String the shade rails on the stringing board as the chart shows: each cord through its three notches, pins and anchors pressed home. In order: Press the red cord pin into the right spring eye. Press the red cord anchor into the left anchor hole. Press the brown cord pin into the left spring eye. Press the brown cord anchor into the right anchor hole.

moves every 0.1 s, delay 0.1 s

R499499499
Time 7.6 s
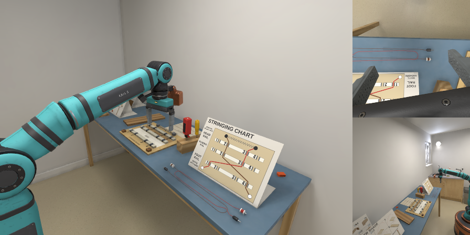C521 R486585445500600500418500558110

B502501500
B509505500
B518510500
B527515500
B534519500
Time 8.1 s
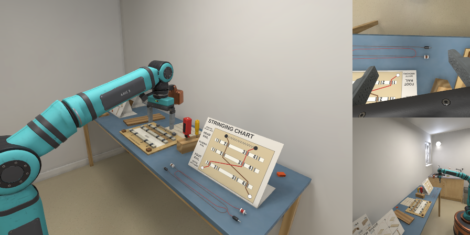C521 R487585451500600500418500558110

B541523500
B548526500
B553529500
B557531499
B559532499
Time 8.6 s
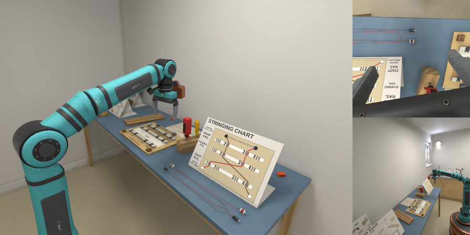C521 R490585479500600500418500558110

B560533500
B560533500
B559532500
B556531500
B551529500
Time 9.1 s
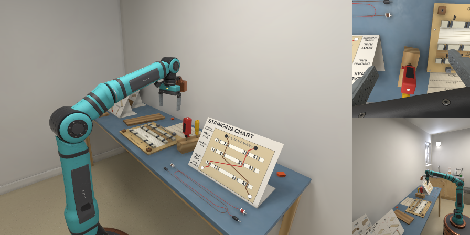C521 R494585515500600500418500558110

B545525500
B539521500
B532517500
B523513500
B514508500
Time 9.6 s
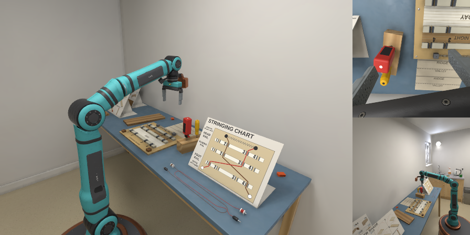C521 R497585540500600500418500558110

B506504500
hold
hold
hold
hold
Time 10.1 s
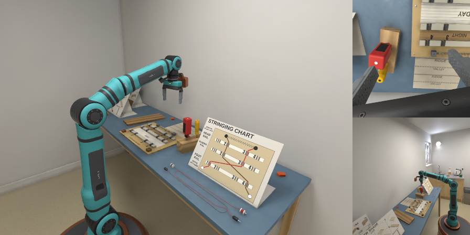C521 R497585542500600500418500558110

hold
hold
R504501487500497499495
R510503474500493497486
R517505457500489495500
R522506446500486493491
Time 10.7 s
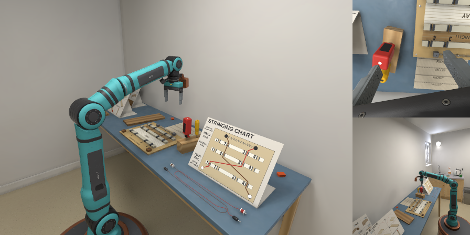C521 R499586538501600500416501554096

R525508439499484492500
R526508435499483492490
R527509434498482492500
R527509433498482491492
R528509433497482491500
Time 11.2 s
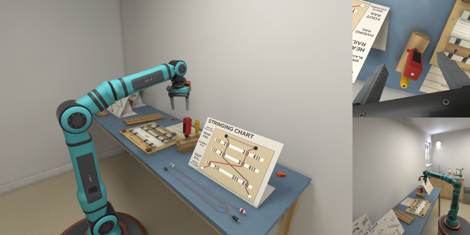C521 R510589514511599501406510534069

R527510433496482492493
R527512434495483492500
R527513434495483493494
R527516434494483493500
R527517434493483494495
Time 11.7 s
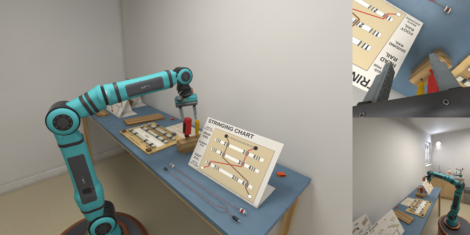C521 R523594488521598501403521509056

R526519435491484495500
R526521436491484495500
R526524436490484496500
R526525436489484497496
R526527437488485498500
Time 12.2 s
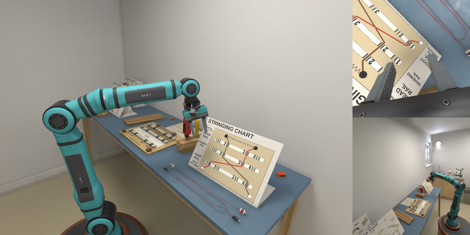C521 R534603463528596497405527484047

R525529438488485499500
R525531439487486499500
R524532439487486500500
R524534440486487501500
R524534440486487502500
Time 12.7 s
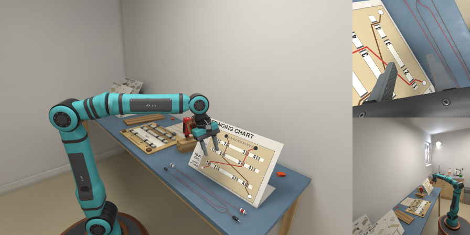C521 R546615439531594487411524461047

R524535440486487502500
R524535441486487502500
R524535441486487503500
R524535441486487503500
R524536442487487504500
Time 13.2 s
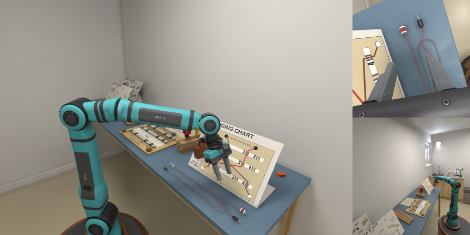C521 R557630416532592476420513441047

R522538446487488504500
R517545458490491503500
R511551472493494502500
R505549485
R502542494
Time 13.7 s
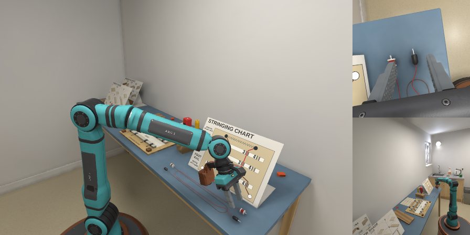C521 R565647398533589468429501430047

R500527498
hold
hold
hold
hold
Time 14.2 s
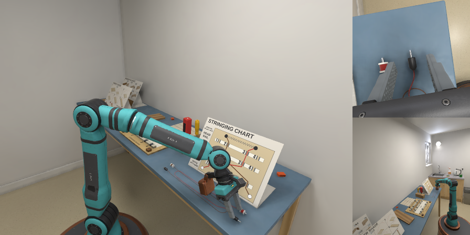C521 R565656398533589467429500430047

hold
hold
hold
R498497500
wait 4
R499507500499501499481
R499515500499501499477
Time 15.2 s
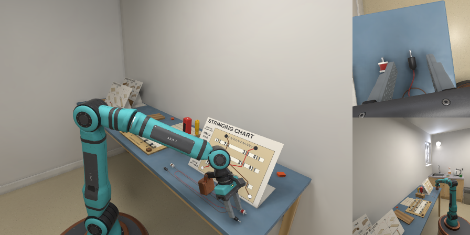C521 R565656398533589467429500430047

R499520500
R500518499
R499512500500501500500
hold
hold
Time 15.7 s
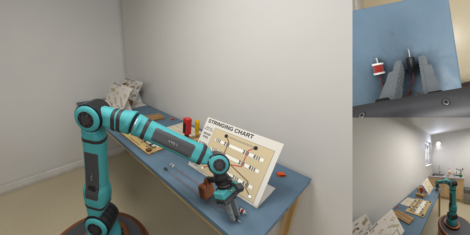C521 R566663398533588466428500430024

hold
hold
R499499499500500500476
hold
hold
hold
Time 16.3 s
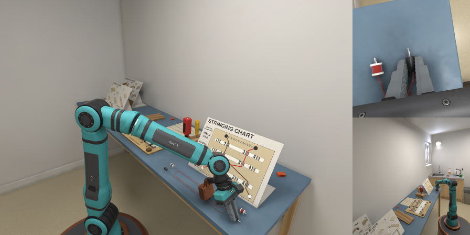C521 R566663398532588466428500431013

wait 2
R499485500
R498470502501500499500
R493455509503502498500
R486449520506505496500
R476455535510509493500
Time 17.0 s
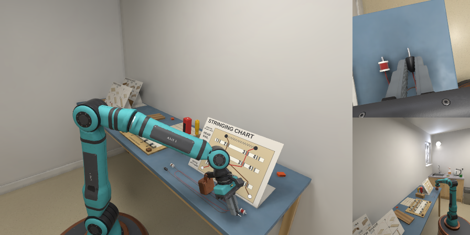C521 R565654399533588467427502432013

R468465549514512491500
R462475557517514490500
R460480560519514490500
R458483562520514490500
R458484563520514491500
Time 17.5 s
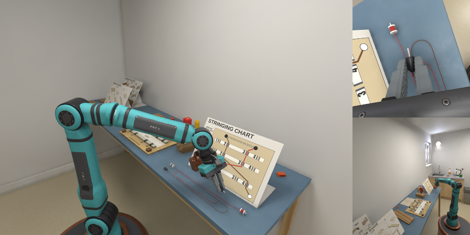C521 R551642418539590479418523448013

R457487563520514492500
R457489563520514493500
R456492563519513494500
R456494563519513494500
R456496563518512495500
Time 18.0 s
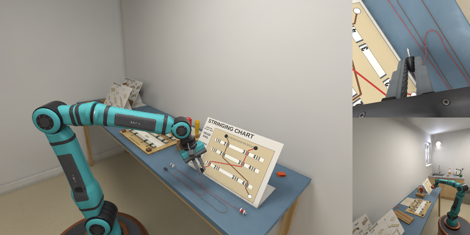C521 R534637443545589494413542473013

R456498563518512495500
R456500563518511496500
R456501563518511496500
R455502562518510497500
R455502562518510497500
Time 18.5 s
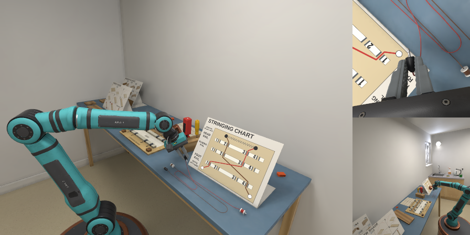C521 R515637468550586507414550499013

R456502563518510498500
R458503563518510498500
R461503564518510499500
R464504565518509499500
R468504568518509499500
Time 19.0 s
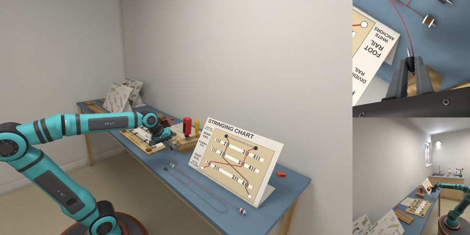C521 R498638492554582519417550524013

R472504571519509499500
R477505573519509500500
R481505575519509500500
R485505576519509501500
R489505577519508501500
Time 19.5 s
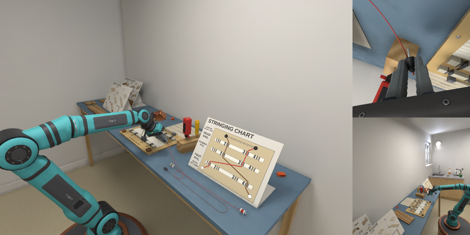C521 R487639520558575530422541547013

R494506578519508501500
R499505578519508501500
R508504577520508501500
R516503575520508501500
R526502572520507502500
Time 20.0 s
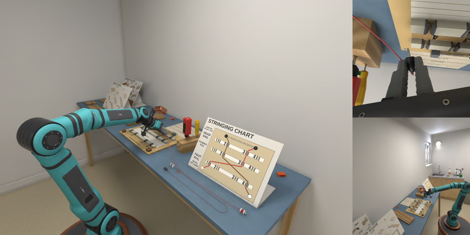C521 R485641551561568542428525565013

R533501568520507502500
R537502563519507502500
R537505556517506502500
R528513541513504502500
R517520524
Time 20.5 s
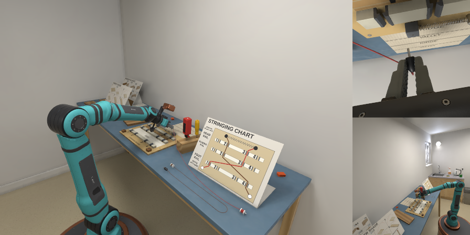C521 R498643577563559551435504576013

R507518509
R502512503
R500504500
hold
hold
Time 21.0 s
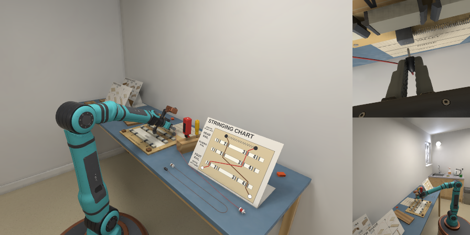C521 R500648581563557553435500576013

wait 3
R500499499
hold
hold
R501503499
R502507499
R501509499
R500509499
R499508499
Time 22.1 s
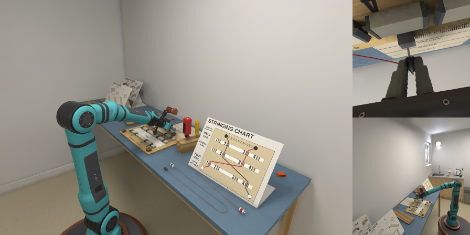C521 R501650581563557553435500576013

R499508499
R499510498
R499511498
R500512499
R500514499
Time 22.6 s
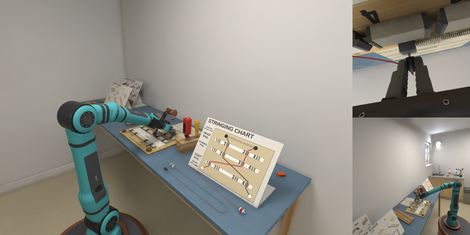C521 R501652581563555554435500576013

R500513499
hold
hold
hold
hold
R500502499
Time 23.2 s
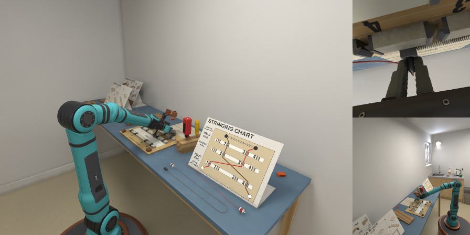C521 R500654581563555554435500576013

R500499499
R500498499
hold
hold
hold
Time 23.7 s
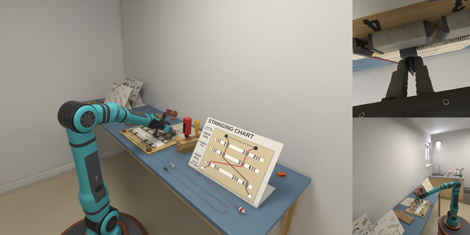C521 R500654581563557553435500576013

R500498499500500500520
hold
hold
hold
R500497499
R497490498
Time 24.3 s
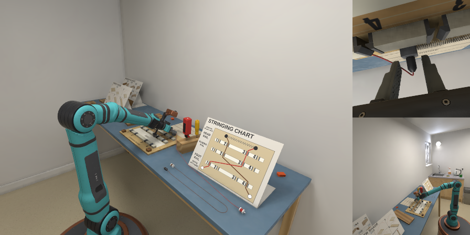C521 R501654581563557553435500576033

R495480495500500500506
R493464489498500500500
R494451482496499500500
R500442474492497502500
R506439468488495503500
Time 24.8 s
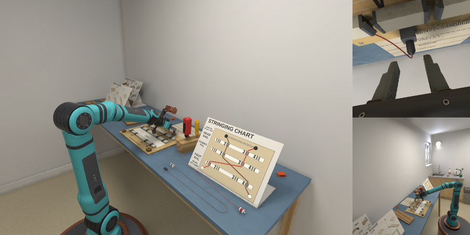C521 R499645578563557552435502576039

R511439465486493504500
R513440463485492505500
R514439462484491505500
R514439461484491505500
R514440461484491505500
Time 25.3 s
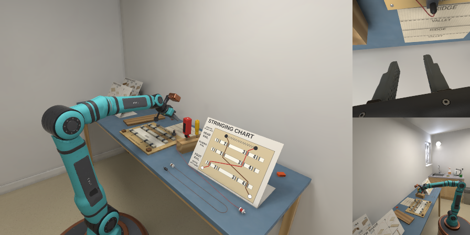C521 R504621564556569546429512569039

R515440460484491505500
R516442457484490505500
R518445454484490505500
R520449450485489504500
R522452447485489504500
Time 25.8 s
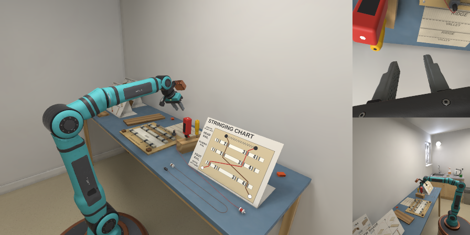C521 R511598549545582536419521555039

R523457443485488503500
R524462440485488502503
R526468436485488501500
R527473434485488500500
R528478431486488500500
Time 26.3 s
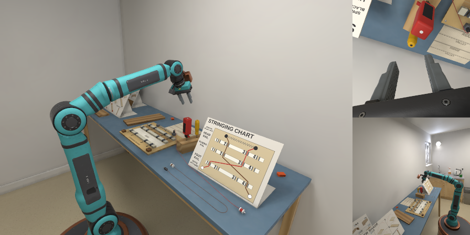C521 R521581527537589525410527535042

R528484430486488499500
R528489429487488499500
R528494429487488498500
R529497429488488498500
R529500428488488498503
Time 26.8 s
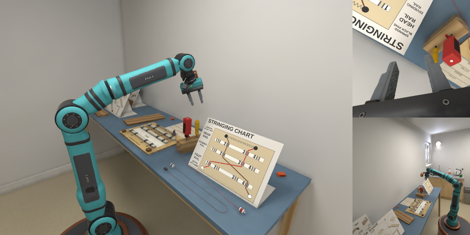C521 R533575500535592516406533513042

R529503428487487498500
R529507428487487498500
R528512429486487498500
R528517430486488499500
R527523431486488500500
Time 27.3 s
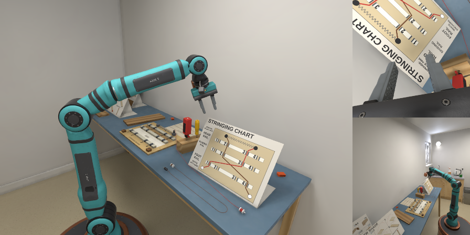C521 R546576472535593508407536490045

R526529434486488500500
R525535436486488501500
R524540439485488501500
R522545443485488502500
R520550446485488503500
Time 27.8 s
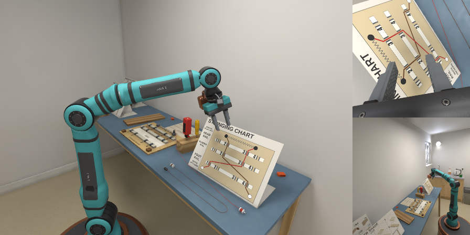C521 R558588447535594497411532467045

R518554450486489503500
R518558453486489504500
R517560456486490504500
R516561457486490504500
R515561459487490504500
